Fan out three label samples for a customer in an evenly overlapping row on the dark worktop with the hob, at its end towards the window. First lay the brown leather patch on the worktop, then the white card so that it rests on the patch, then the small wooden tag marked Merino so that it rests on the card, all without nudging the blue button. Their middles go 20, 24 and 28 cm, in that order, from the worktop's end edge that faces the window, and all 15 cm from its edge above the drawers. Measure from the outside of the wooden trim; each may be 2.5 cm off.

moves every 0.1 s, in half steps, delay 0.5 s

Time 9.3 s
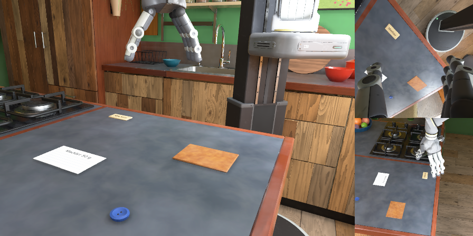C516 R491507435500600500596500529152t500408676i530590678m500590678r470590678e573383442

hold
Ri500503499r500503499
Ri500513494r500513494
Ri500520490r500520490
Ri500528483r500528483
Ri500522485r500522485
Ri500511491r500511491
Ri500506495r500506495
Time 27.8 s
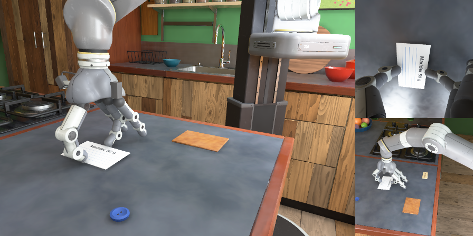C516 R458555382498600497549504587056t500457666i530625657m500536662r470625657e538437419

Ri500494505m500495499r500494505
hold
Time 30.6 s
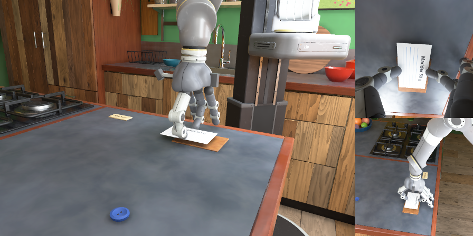C516 R510554409499600498548502588057t500458663i530614666m500538662r470614666e560401426

R500494500t500502502i500505496m500498503r500505497
R502492500t500500504i500509493m500502507r500509493
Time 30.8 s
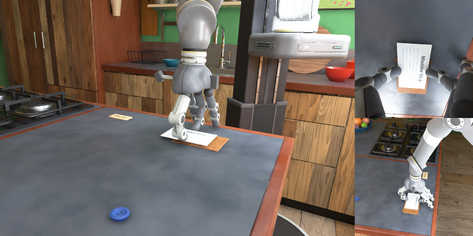C516 R510555409499600498548502588057t500458663i530614666m500538662r470614666e560401426

R502492500t500499504i500510492m500503507r500510492
Rm500504506
Rr500503497
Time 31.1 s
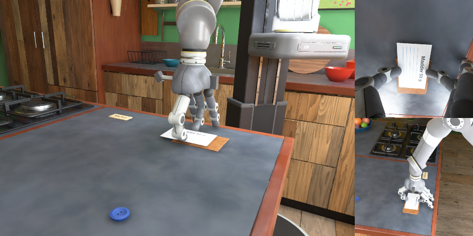C516 R509555409499600498548502588057t500458663i530614666m500538662r470614666e559401426

Rm500500501
hold
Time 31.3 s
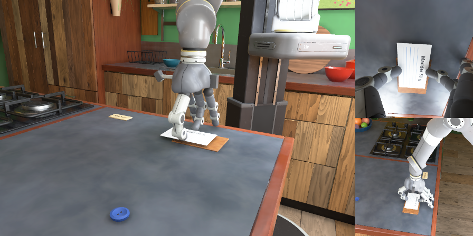C516 R509554409499600498548502588056t500459663i530615665m500538664r470615665e560401426

R498498501t500502498m500496494
R493484504t500510491m500489489
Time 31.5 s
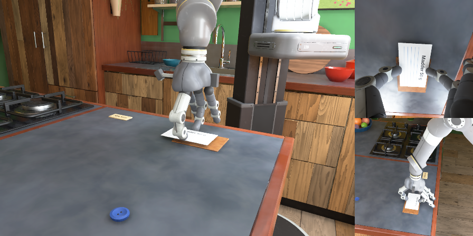C516 R510553409499600498548502588059t500458666i530621660m500540669r470622660e560400426

R483468512t500510492m500494495
R460462531t500504498i500498502m500496501r500498502
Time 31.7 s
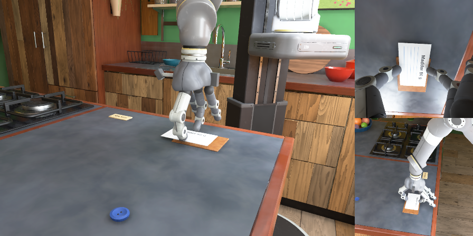C516 R510553409499600498548502588061t500457668i530624657m500541671r470624657e561400426

R436464552t500495502i500501500m500500497r500501500
R421474563502500499500t500502497
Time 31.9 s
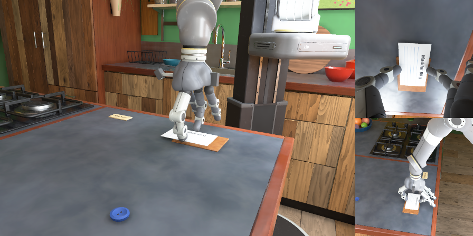C516 R510553409499600498548502588061t500457668i530624657m500541671r470624657e561400426

R417484564t500499496
R417494564t500502497m500497499e445514530
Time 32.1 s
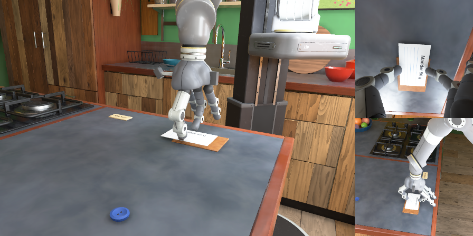C516 R509551409499600498548502588052t500460665i530624657m500536666r470624657e561399427

R417500564500500498500t500502499m500497500e441520531
R416504566502500499500e444526528
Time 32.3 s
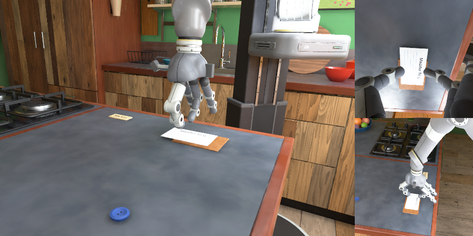C516 R505547412499600498548502588044t500466661i530624657m500533665r470624657e561397429

R417508564t500502500
R419512563
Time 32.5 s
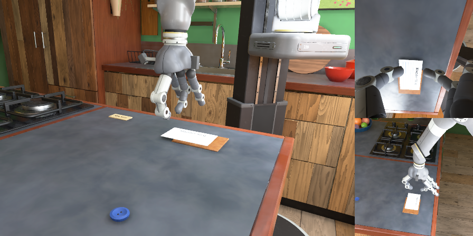C516 R496544419499600499548501588045t500464661i530624657m500532661r470625657e557397433

R421516561502500500500
R436522551
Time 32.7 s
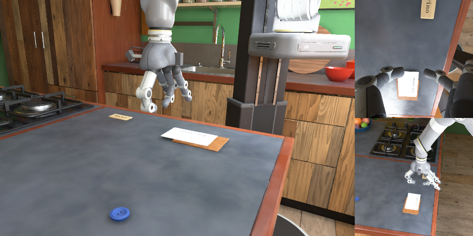C516 R487543426500600499548501588043t500465658i530624658m500532660r470624658e551399436

R457526535
R479524518
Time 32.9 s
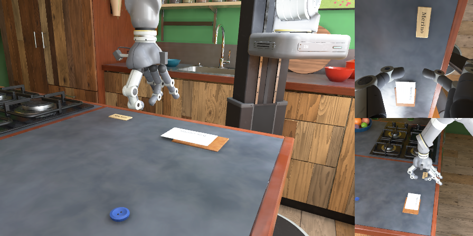C516 R477543434501600500547499588040t500467658i530624658m500530660r470624658e544402439

R495518505
R500510500
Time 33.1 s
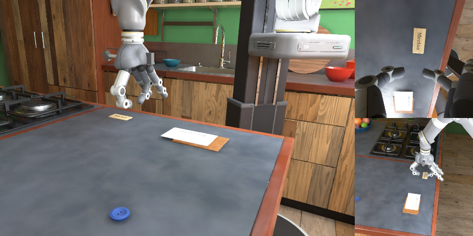C516 R468545441501600501547499588039t500468658i530624658m500530660r470624658e538406442

hold
hold
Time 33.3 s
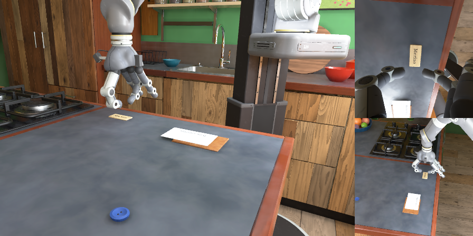C516 R461547447502600501547498588038t500468658i530624658m500530660r470624658e532411444

R500512500
R498524501
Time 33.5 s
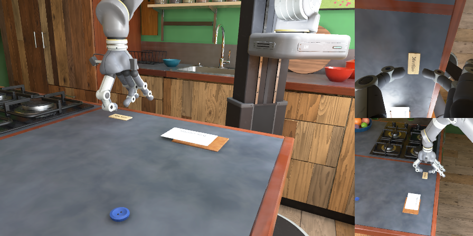C516 R458550449501600501547498588038t500468658i530624658m500530660r470624658e529414445

R498524501
R500518500
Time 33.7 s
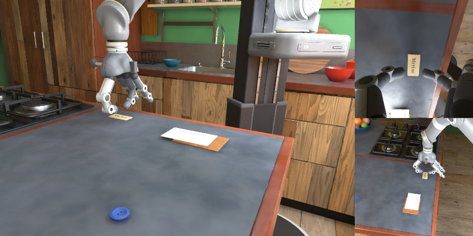C516 R458551450501600501547498588038t500468658i530624658m500530660r470624658e529414445

R502512500
R500510500
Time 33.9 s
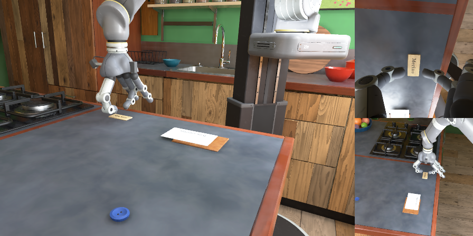C516 R458551450501600501547498588038t500468658i530624658m500530660r470624658e529414445

hold
hold
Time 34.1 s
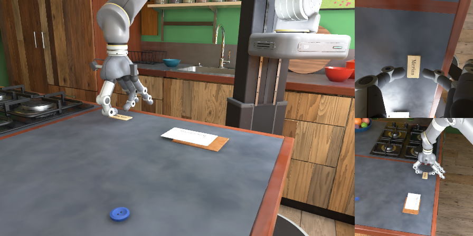C516 R458554450501600501547498588038t500468658i530624658m500530660r470624658e528416445

Rt500503500m500496500
Rt500504500m500495500
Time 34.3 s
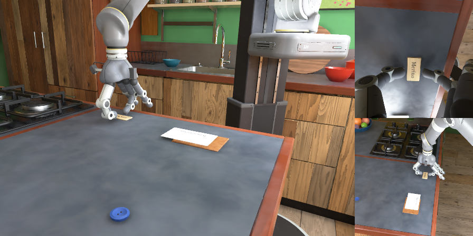C516 R457556450501600501547498588038t500468658i530624658m500530660r470624658e527418445

hold
Rt500504500m500495500
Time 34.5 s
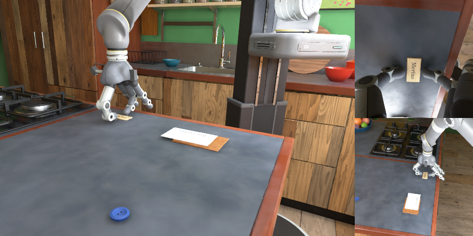C516 R457557450501600501547499588038t500468657i530624658m500530660r470624658e527418445

Rt500503501m500495501
Rt500503501
Rt500499500m500499500r500501499
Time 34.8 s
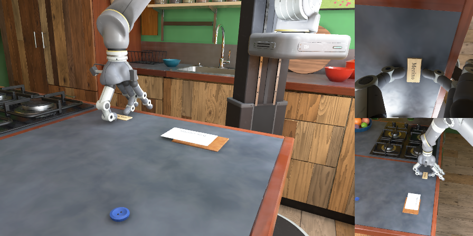C516 R457557450501600501547499588037t500468657i530624658m500529660r470624658e527418445

Rt500501499i500498501m500497498r500498501
R502504500i500495504r500495504
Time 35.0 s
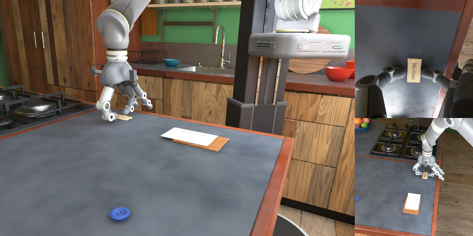C516 R457557450501600501547499588031t500471657i530624658m500525660r470624658e527418445

Rt500503499i500494505m500495498r500494505
Ri500497502m500496499r500497502
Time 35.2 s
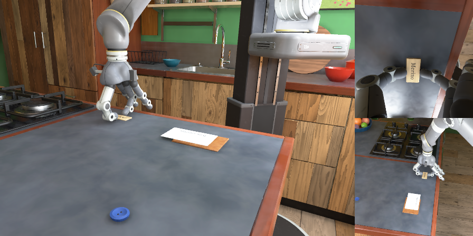C516 R457557450501600501547499588028t500472657i530624658m500523660r470624658e527418445

Ri500499501r500499501
hold
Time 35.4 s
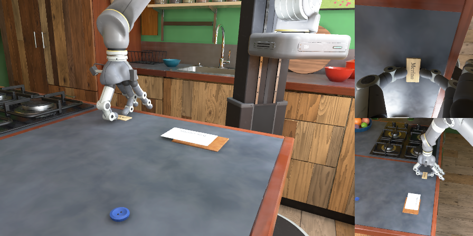C516 R457557450501600501547499588027t500472658i530624658m500523661r470624658e527418445

R502502500
R502498500
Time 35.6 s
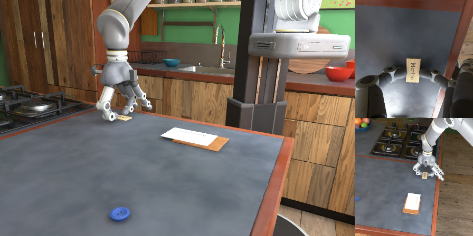C516 R457557450501600501547499588027t500472657i530619662m500522660r470619662e527418445

R502492499
R505484497
